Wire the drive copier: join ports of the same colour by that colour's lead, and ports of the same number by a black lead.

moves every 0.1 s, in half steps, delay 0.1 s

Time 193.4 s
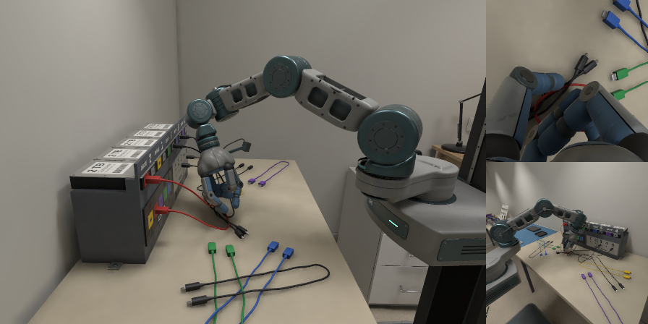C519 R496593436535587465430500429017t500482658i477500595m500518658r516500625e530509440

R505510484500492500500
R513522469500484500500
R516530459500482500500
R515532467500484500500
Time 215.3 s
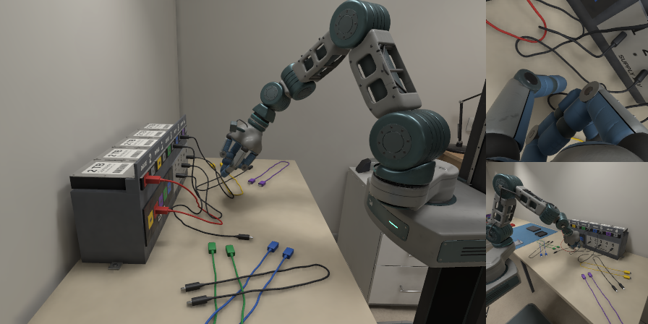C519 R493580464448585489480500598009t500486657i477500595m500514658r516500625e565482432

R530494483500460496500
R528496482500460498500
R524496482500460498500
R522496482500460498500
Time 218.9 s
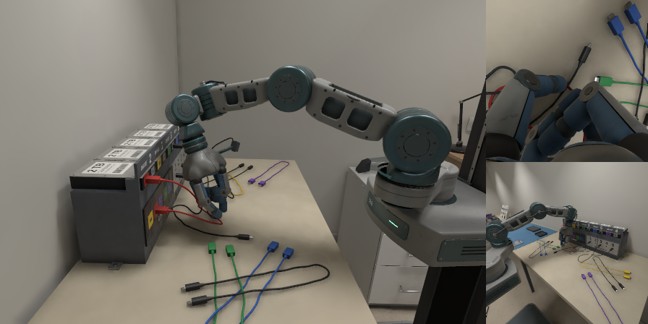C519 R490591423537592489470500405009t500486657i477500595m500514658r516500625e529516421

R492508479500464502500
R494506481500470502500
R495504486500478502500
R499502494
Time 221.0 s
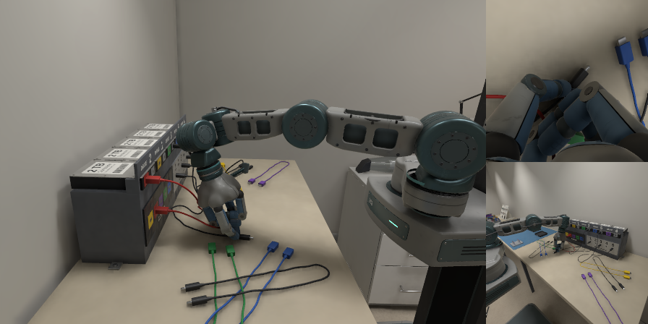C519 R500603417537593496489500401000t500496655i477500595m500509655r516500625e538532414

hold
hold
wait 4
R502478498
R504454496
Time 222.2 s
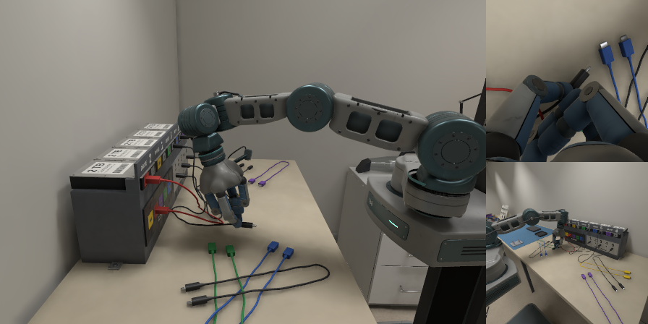C519 R502593417536593496489500401000t500497654i477500595m500511655r516500625e540522414

hold
hold
R498496502500512500500
R494490505500524500500
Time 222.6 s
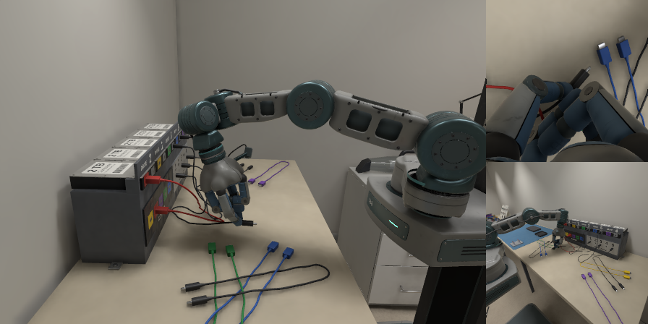C519 R502592417537593495486500401000t500497654i477500595m500511655r516500625e540521414

R491484509500532500500
R489484509500536500500
R489484511500538500500
R489484511500538500500
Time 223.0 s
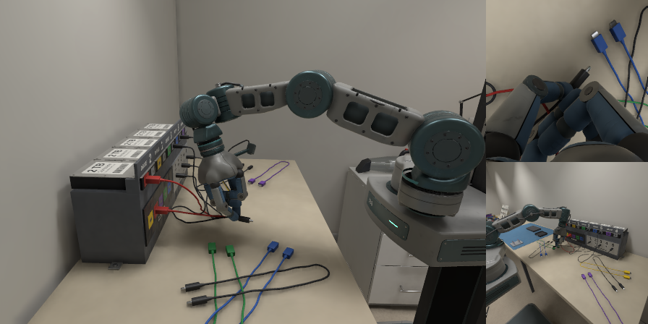C519 R500589419534593486461500408000t500497654i477500595m500511655r516500625e540514418

R491482509500538500500
R491482509500538500500
R491484509500538500500
R491484509498538500500
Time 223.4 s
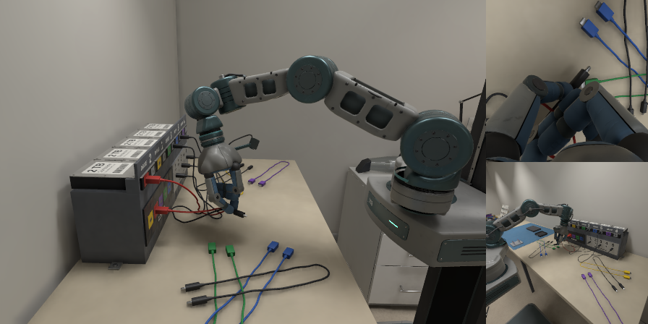C519 R497586420529593477437500422000t500497654i477500595m500511655r516500625e540507421

R491484509498538500500
R491482509500538500500
R491482507500536500500
R491484507500536500500
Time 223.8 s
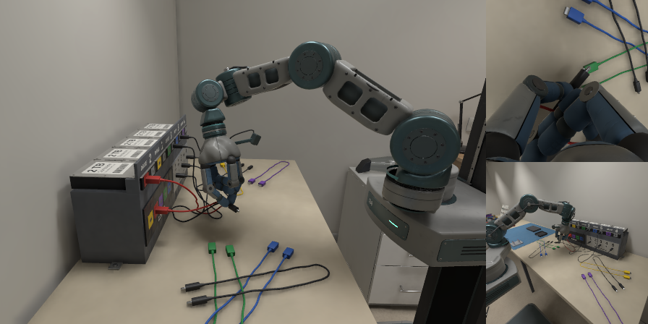C519 R495582422522593470418500443000t500497654i477500595m500511655r516500625e542501424

R491484511500538500500
R491482509500538500500
R493482507500538500500
R493484507500538500500
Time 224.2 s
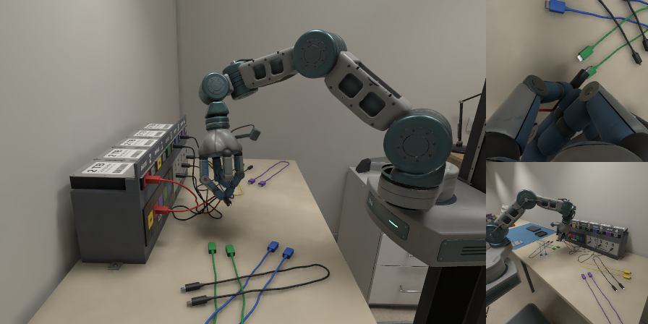C519 R493579424512593465405500468000t500497654i477500595m500511655r516500625e545495426

R491484509500538500500
R491484509500538500500
R491484507500538502500
R491482507500538502500
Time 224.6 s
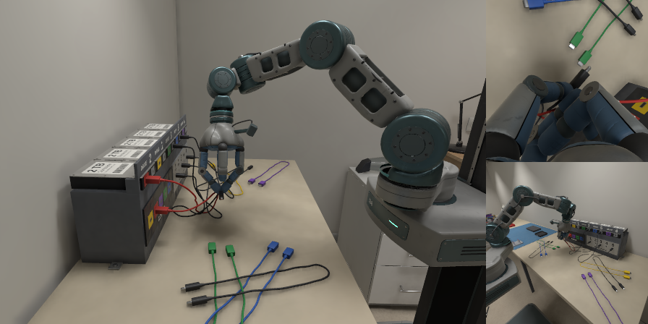C519 R491575425502593463400500496000t500497654i477500595m500511655r516500625e548491426

R493482507500536500500
R491484507500538500500
R491484507500538500500
R494482505500538500500
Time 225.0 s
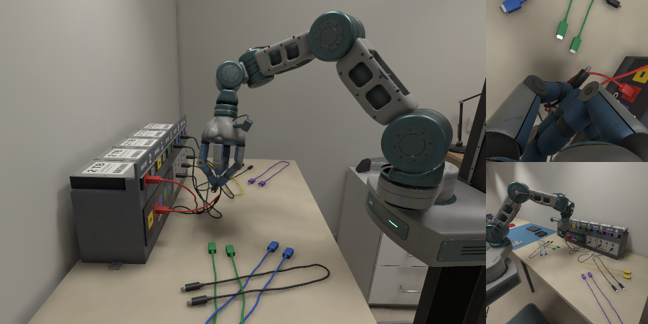C519 R489572427491593464403500524000t500497654i477500595m500511655r516500625e553487424

R491484507500538500500
R491484507500536500500
R492484505500536500500
R492482505500538500500
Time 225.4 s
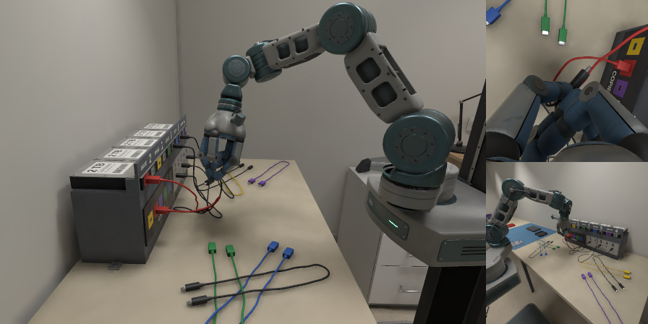C519 R487568428482593468413500549000t500497654i477500595m500511655r516500625e557484422

R492482505500538500500e520490482
R491484507500538500500e520492482
R492484505500538500500e520492482
R492484505500538500500
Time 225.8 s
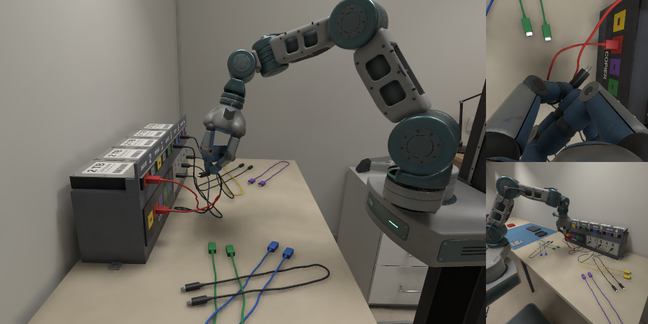C519 R485565430474593474431500572000t500498654i477500595m500511655r516500625e561481418

R492482505500538500500
R492484505500538500500
R490484505500538500500
R490484503502536500500
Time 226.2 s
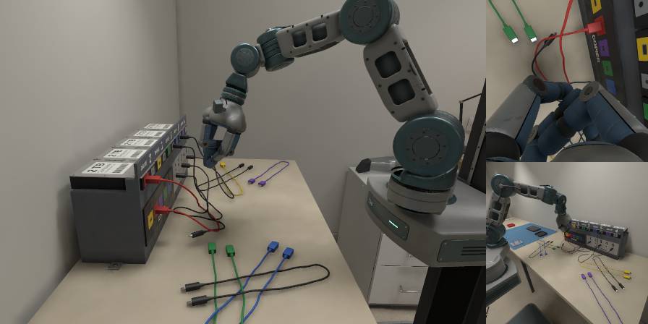C519 R483561431467593482454501589000t500498654i477500595m500511655r516500625e564479414

R492482505502536500500
R492482505500538500500
R490484505500538500500
R484486505500538500500
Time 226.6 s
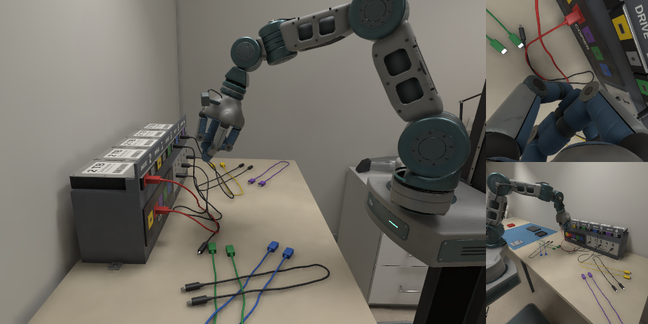C519 R481558433464593492480501598000t500498654i477500595m500511655r516500625e566477409

R465488505502532500500
R447492505502526500500
R443500507500516500500
R449504506
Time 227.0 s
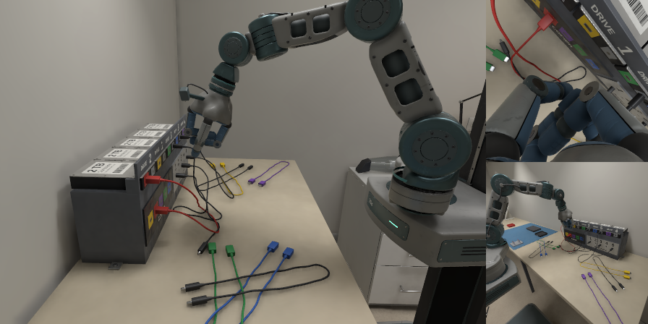C519 R471556434464593499499500600000t500498654i477500595m500511655r516500625e560479409

R472502504500502502500
R490500499
hold
hold
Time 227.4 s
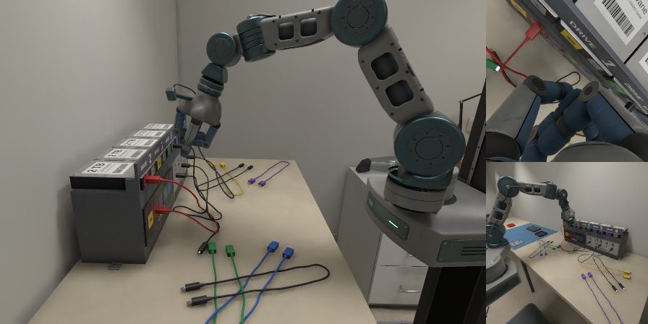C519 R468556434463593500500500600000t500498654i477500595m500511655r516500625e557481410

Rt500498500m500501501
Rt500491503m500502502
Rt500490503m500502502
hold
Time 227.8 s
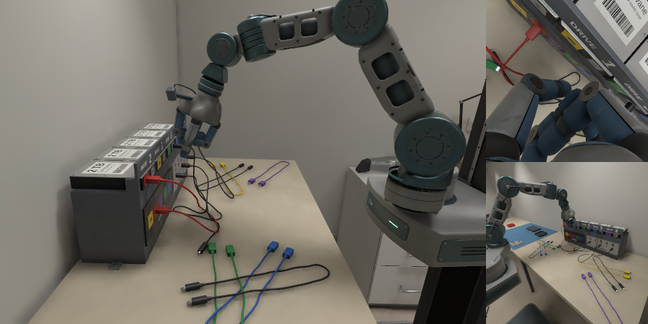C519 R468556434463593500500500600003t500491656i477500595m500512657r516500625e558481410

Rt500496501m500501501
hold
hold
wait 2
R530494501
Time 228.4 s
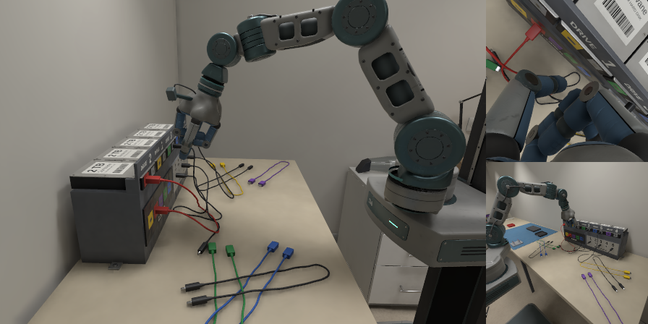C519 R468556434463593500500500600008t500487657i477500595m500514658r516500625e558481410

R558488499
R578490485502498502500
R575506466502494504500
R555528445499490508500
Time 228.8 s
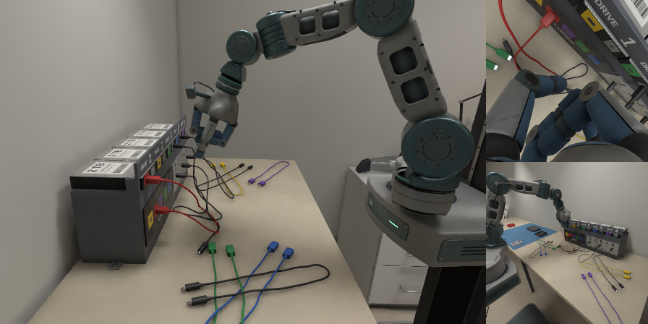C519 R482555431461592499498500600008t500487657i477500595m500514658r516500625e571475405

R536546429499488510500e547498470
R525556422499488510500e534506473
R523556418499486512500
R523554420499486512500
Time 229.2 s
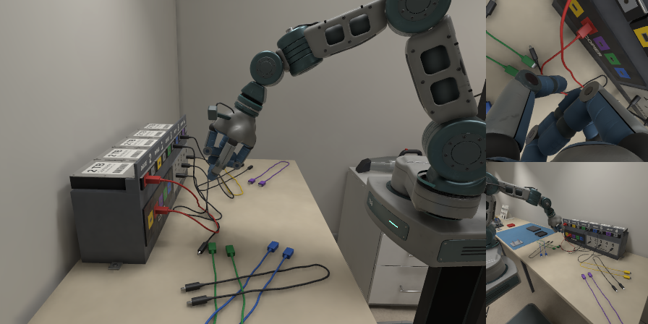C519 R488566415453588495489500599008t500487657i477500595m500514658r516500625e579475399

R523556422499488512500
R523556420497488512500
R523554420497486512500
R521556422497486512500
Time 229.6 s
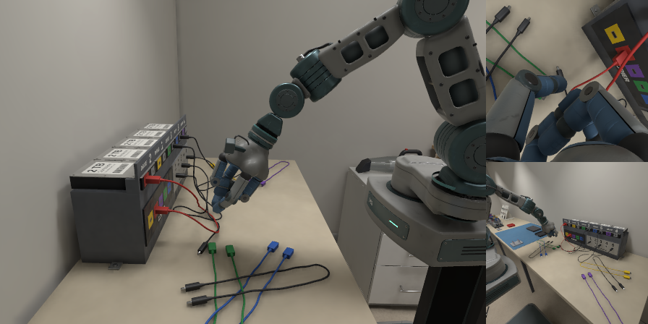C519 R492578397447584489479500598008t500487657i477500595m500513658r516500625e581477395

R521556422497486514500
R523554424497488512500
R522548430497488512500
R517538443497490510500
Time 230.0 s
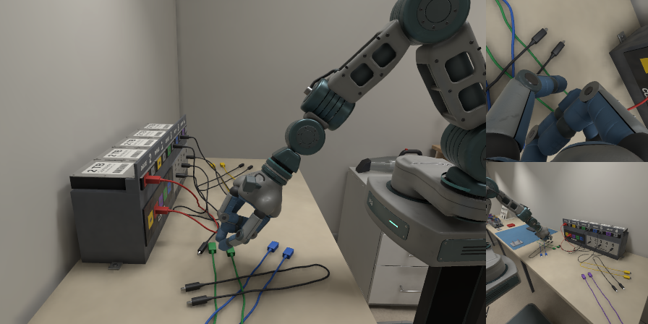C519 R496589381441579482470499595008t500487657i477500595m500513658r516500625e578481392

R511528461497494506500e497518490
R506514480
hold
hold
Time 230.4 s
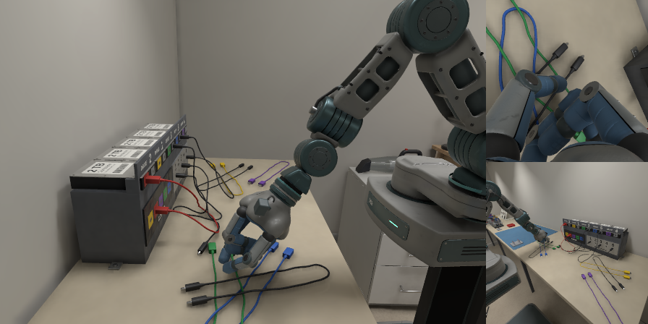C519 R498593376439577479467499595008t500487657i477500595m500513658r516500625e577483390

hold
R478514496500502500500
R459528492498504500500
R451536490498506500500
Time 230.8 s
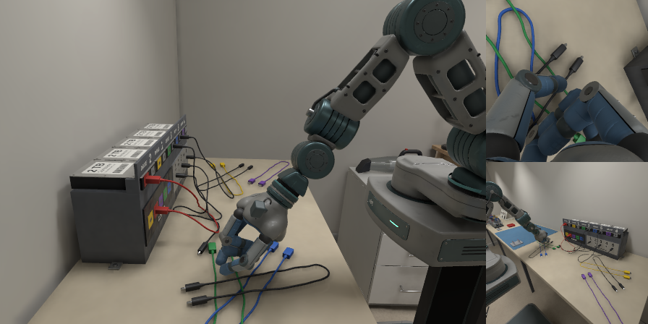C519 R494596375439577480469500595008t500487657i477500595m500513658r516500625e573486390

R459536492
R472534494
R484530497500502500500
R494518499
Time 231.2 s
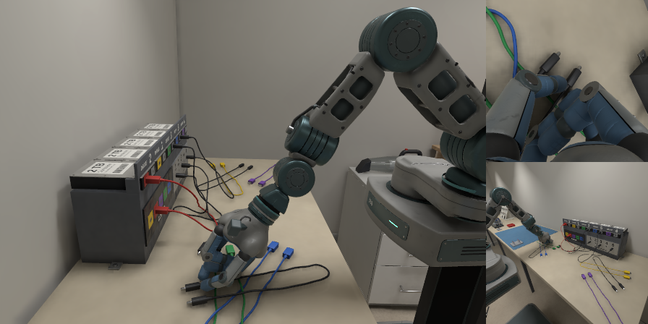C519 R487603373439577481471500596008t500487657i477500595m500513658r516500625e565492388

hold
Rm500502501
Rt500499501m500504501
Rt500510497m500491495
Rt500522489m500480488
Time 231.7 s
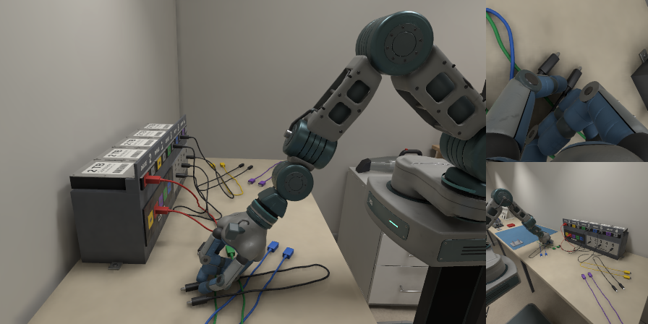C519 R487603373438576481471500596005t500488657i477500595m500512657r516500625e564492388

Rm500481488
hold
Rt500514491
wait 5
R519490508
